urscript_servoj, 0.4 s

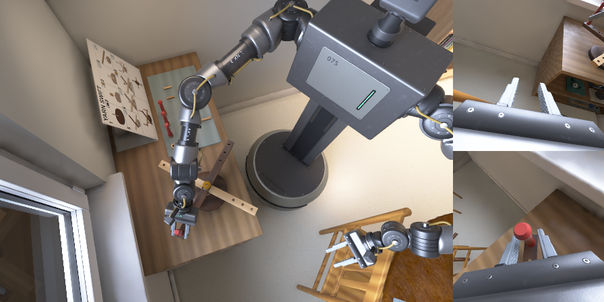R joints 79 14 -113 55 -24 -5 -75, 767 -118 115, 56 32 -77, 49 -87 0, 37. L joints 30 76 -67 126 -10 -31 -105, 466 341 151, 68 -31 -67, -42 -91 0, 41. Torso joints 795. Base. Camera 729 47 1142, -29 -23 -93, -67 75 2
servoj([1.3821, 0.2516, -1.9762, 0.9574, -0.4188, -0.0821, -1.3140]) # right
rq_move(170) # right
servoj([0.5262, 1.3197, -1.1664, 2.1954, -0.1765, -0.5393, -1.8328]) # left
rq_move(161) # left
set_torso([0.795])
set_base([0.000, 0.000, 0.0000])

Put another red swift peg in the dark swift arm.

servoj([1.3841, 0.2559, -1.9758, 0.9647, -0.4197, -0.0848, -1.3133]) # right
set_base([0.000, 0.000, -0.0002])
